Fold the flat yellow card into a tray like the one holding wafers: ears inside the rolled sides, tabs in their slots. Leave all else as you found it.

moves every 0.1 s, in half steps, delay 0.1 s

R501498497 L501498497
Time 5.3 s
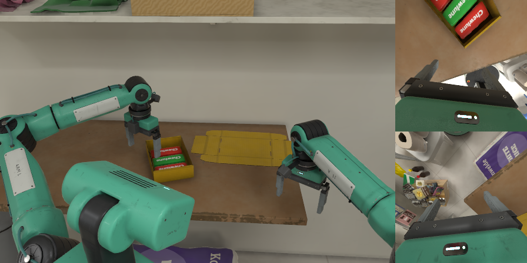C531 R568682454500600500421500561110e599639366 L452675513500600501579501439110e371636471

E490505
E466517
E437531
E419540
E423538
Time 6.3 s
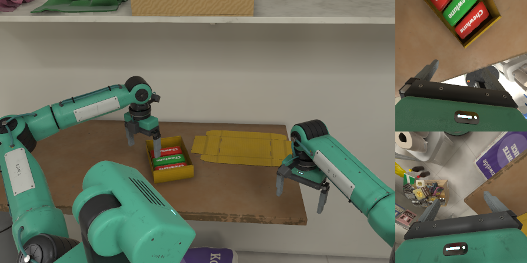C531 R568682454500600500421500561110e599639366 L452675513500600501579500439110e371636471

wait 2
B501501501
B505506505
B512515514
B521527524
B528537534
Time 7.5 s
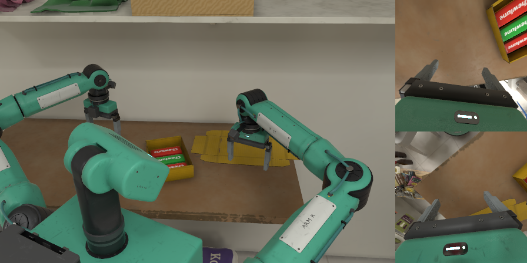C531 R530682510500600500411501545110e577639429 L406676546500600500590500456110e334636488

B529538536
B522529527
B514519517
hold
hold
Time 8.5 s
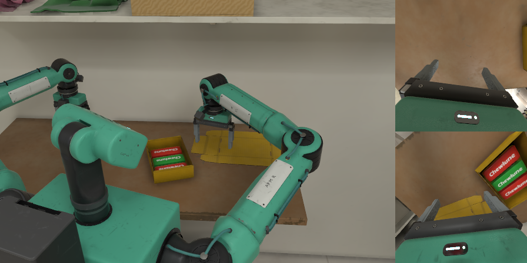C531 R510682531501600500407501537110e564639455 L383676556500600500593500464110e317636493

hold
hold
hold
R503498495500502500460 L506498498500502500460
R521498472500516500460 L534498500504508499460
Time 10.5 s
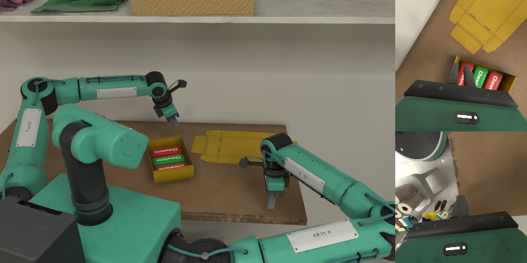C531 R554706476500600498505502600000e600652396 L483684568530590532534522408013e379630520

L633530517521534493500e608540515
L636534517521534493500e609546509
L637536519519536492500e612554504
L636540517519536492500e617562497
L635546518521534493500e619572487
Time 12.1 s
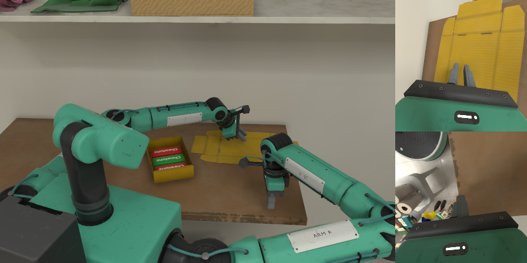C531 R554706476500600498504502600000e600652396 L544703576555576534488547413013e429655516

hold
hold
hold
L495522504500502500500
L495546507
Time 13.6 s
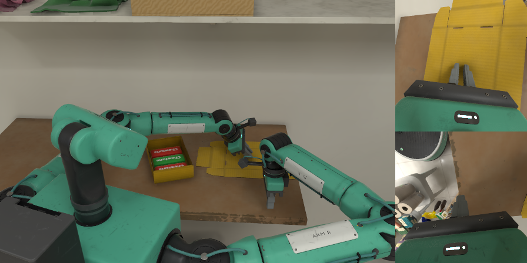C531 R553705476500600498505502600000e600652396 L549711549553582520491529405011e430655516

L509526379471498506500
L504526380471498506500e507506496
L501526379473498505500e503502497
L497526386475498505500e506504498
L493526404478498505500e504512499
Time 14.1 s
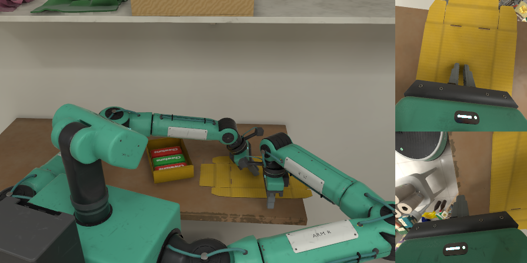C531 R553705476500600498504502600000e600652396 L550711524552585505494509401012e429652516

L494526427483500504500e504512499
L495526453490500503500e503516500
Le504516499
hold
hold
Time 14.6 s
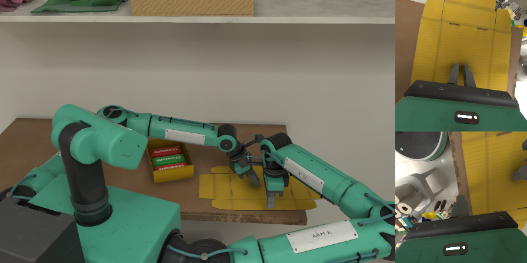C531 R553705476500600498504502600000e600652396 L549711513552586499495502400013e429652516

R493520514500498500500 L498522491
R490540526500496500500 L497522497
R491546520 L497522500497500503500
R496538508 L497522500497498503500
R498522501
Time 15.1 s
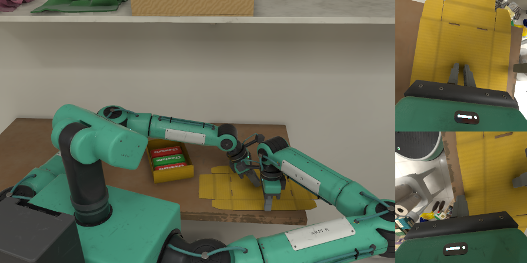C531 R552714479500600497503503600000e600655401 L549711513551586498496500400013e428652516

hold
R498502501
hold
R500502500 L497518497
R502502499500498500500 L497504497
R506502498 L495490497
R506500498500498500500 L484486493500498503500
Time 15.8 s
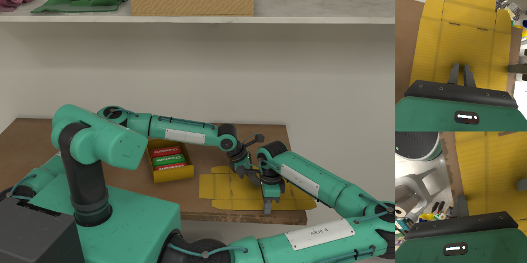C531 R552715479500600498502502600000e600655400 L549711513550586498496500400013e428652516

L475490489
L480514491500498500500
L491532495e497512503
R500502503 L497528497
R499502508
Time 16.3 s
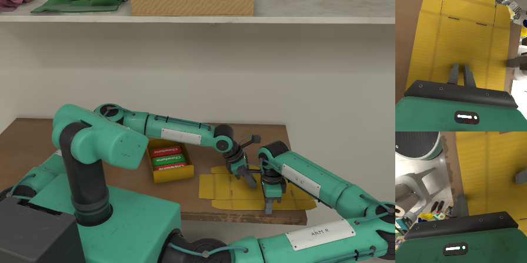C531 R553715479500600498501502600000e600655400 L546711512551586499497500400013e426651517

R499500511
R499500511e496490511
R499498511e498492507
R499494511
R499488511
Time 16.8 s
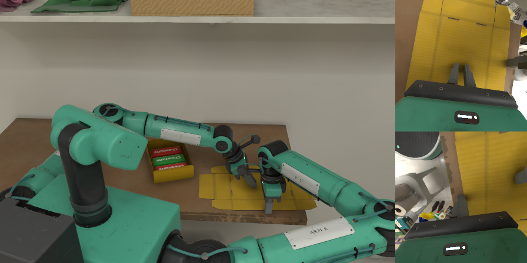C531 R553715479500600496501504600000e600654401 L546711512551586499497501400013e426651517

R499480511
R499474514
R498470520 L499526496
R498468523
R498472523
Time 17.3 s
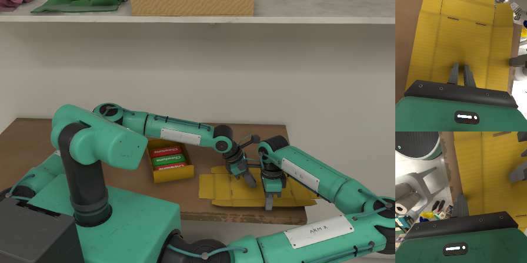C531 R553710481500600496501504600000e599652403 L545711512551586499498501400013e425650517

R497486503
R496504480
R497530471
R499546480
R500534500
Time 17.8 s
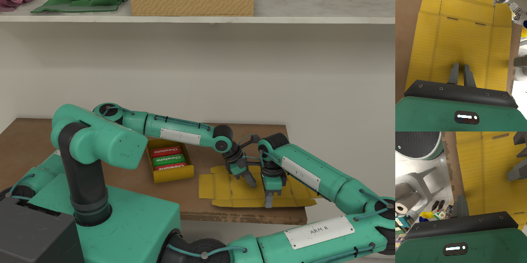C531 R553711479500600497501503600000e600654400 L545711512551586499498500400013e425650517

R500508516
R500482518499500506500
R497468515500500513500
R498460523501500523500e500492497
R500460534501500533500e498494504
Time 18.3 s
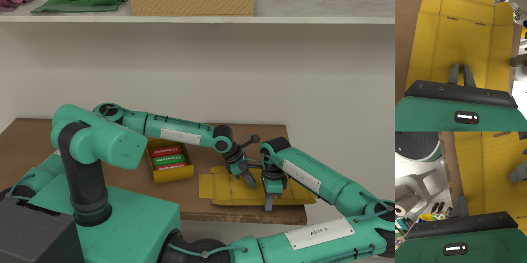C531 R553710482494600497501503600000e600654401 L545711512551586499498501400013e425650517

R500468544501500536500
R502482550501500533500
R502494553502500522500
R501506551
R500516550
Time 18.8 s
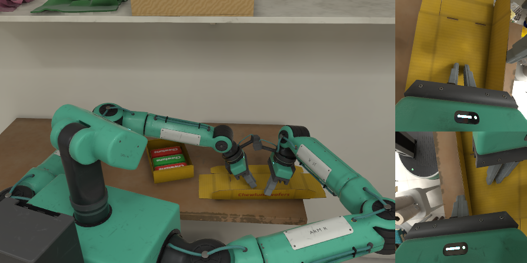C531 R553705493469595497500503600000e598655406 L545711512551586499498501400013e425650517

R500528547
R500548534
R499560521
R500554510
R501550507
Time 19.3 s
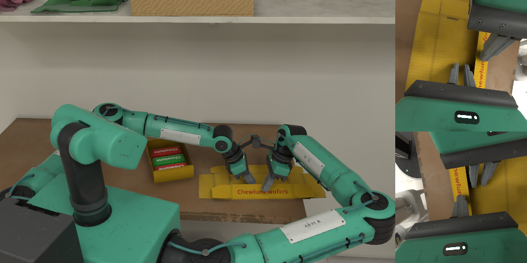C531 R553710501469595499500501600000e597658413 L545711512552586500498501400013e426651517

hold
R501546504
hold
hold
hold
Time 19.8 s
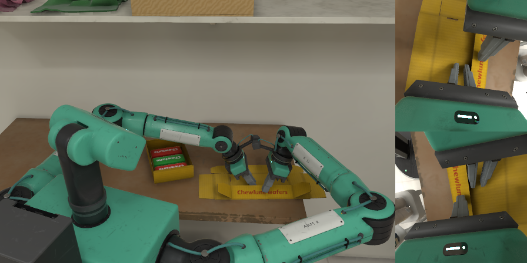C531 R553712502469595499500502600000e596658414 L545711512552585500498501400013e426651517

hold
hold
hold
hold
hold
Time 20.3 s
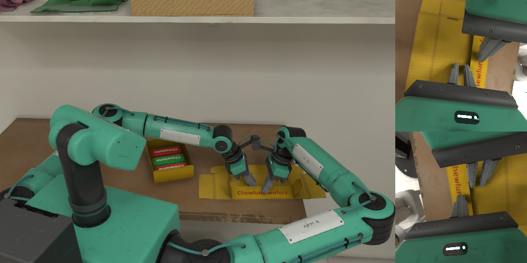C531 R553712502469595499500501600000e596658414 L545711512552586500498501400013e426651517

hold
hold
hold
hold
hold
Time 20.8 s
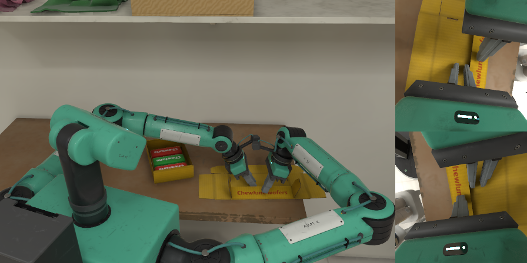C531 R553712502469595499500501600000e597658414 L545711512552586500498501400013e426651517

hold
hold
hold
R503496482498502488500
R514462460499502477500e505462472
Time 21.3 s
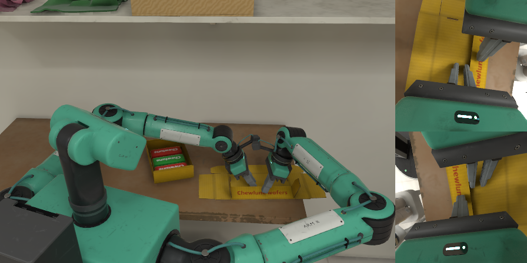C531 R553712502469595499500501600000e597658413 L545711512552586499498501400013e425651517

R540454436500500469500
R568464428503500469500
R591496438501500470500
R602518460501500473500
R602522488
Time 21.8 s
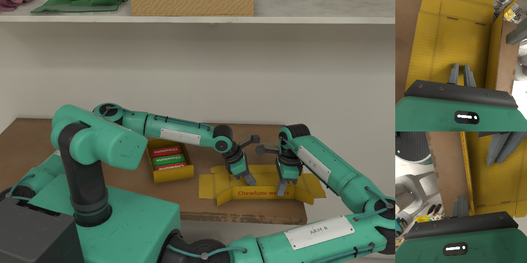C531 R569706487495600500501500600000e600653397 L545711512551586499498501400013e425651517

R591516516501502494500
R566512552e492494540
R532510580e484494575
R482504585e479494587
R441502567e479494575
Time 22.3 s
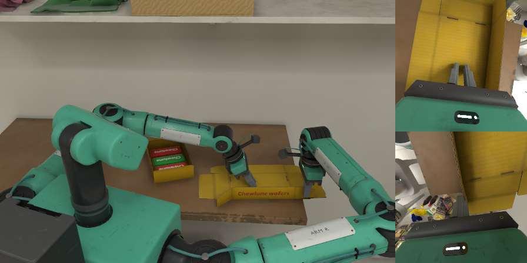C531 R586709498500600500502500600000e598653407 L545711512551586499498500400013e425650517

R419498533
R423500498
R444500473
R466492466
R485456476
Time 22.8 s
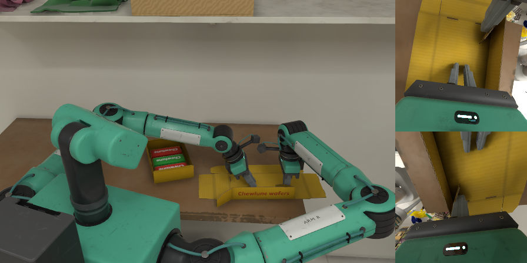C531 R569709500500600500502500600000e597652410 L545711512551586499498501400013e425650517

R497422500
R495432548e478468549
R488468593e461476592
R479500613497498500500
R474512610
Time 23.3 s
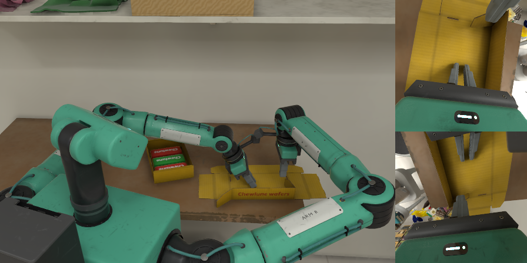C531 R567697511500600500502500600000e591647424 L545711512551586499498500400013e425650517

R469520604
R467524598
R464534595
R465540583
R466548569504500499500
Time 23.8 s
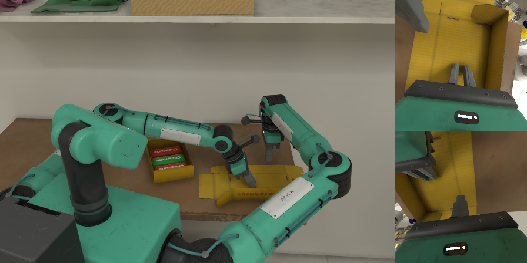C531 R558703537500600499501501600000e575650447 L546711512551586499498500400013e425650517

R472552554507500499500
R484552534
R494542518
R499526506
hold
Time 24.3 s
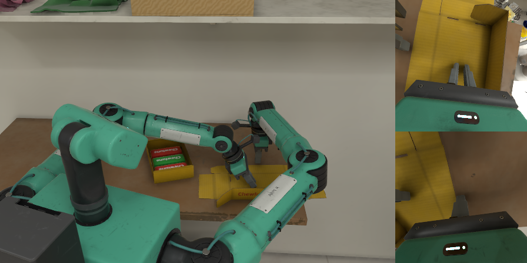C531 R553714547500600502501498600000e570656454 L546711512551586499498500400013e425650517

hold
R500506500
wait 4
R500504497
R501504494
R500504490
R500502487
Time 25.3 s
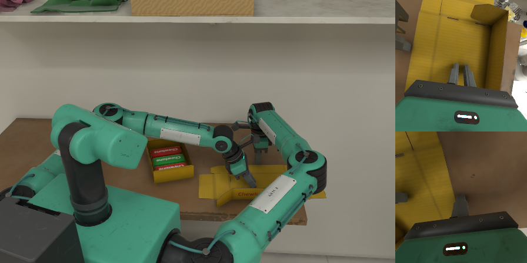C531 R553714547501600503501497600000e570656453 L545711512552586499498500400013e425650517

R501504486
R501502489
R500500490
R500496490
R500490490
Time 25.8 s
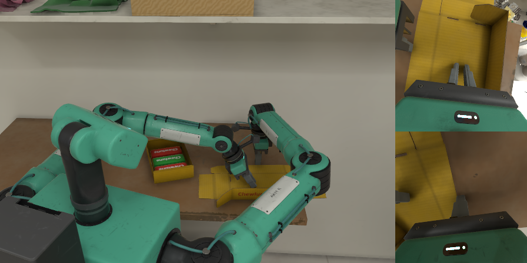C531 R553714546501600503501497600000e572655452 L545711512551586499497500400013e425650517

R500482490
R500476487
R499474483
R501474479
R501476479
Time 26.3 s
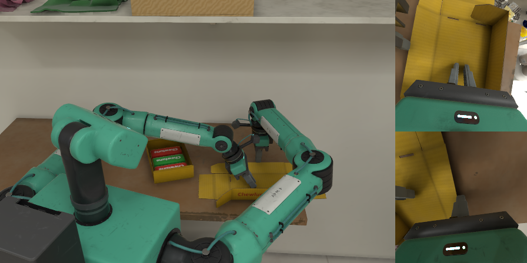C531 R554709544501600504501496600000e573653450 L545711512551586499497500400013e425650517

R500490497
R499508521
R500534528
R500548518e481520521
R502536499
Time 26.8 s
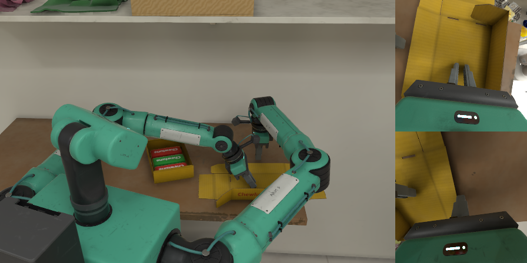C531 R553711547500600502501498600000e570655453 L545711512551586499497500400013e425650517

R500508484501500502500
R500482482501500507500
R500468484500500513500
R501462479501500523500
R502462467500500531500
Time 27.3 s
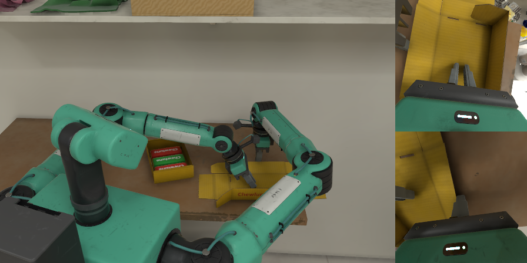C531 R553710544494600503501497600000e574654449 L545711512551586499497500400013e425650517

R503470456498500535500
R502482452500500534500
R502494449499500521500
R501504448
R499516449
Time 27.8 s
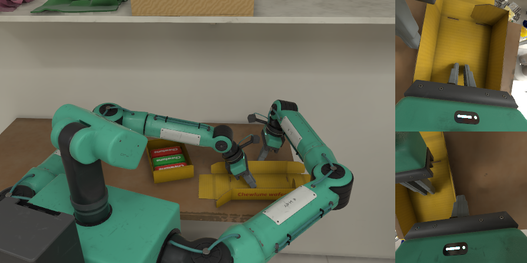C531 R553704533469595504502497600000e585657437 L545711512551586499497500400013e425650517

R499530454
R500550466
R501562479
R501556489
R501552492
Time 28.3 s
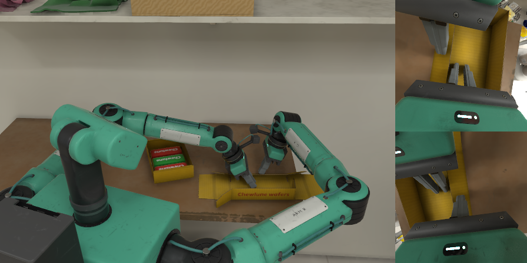C531 R553710524469595505502496600000e589660430 L545711512552586499497501400013e426651517

R501550494
hold
hold
hold
hold
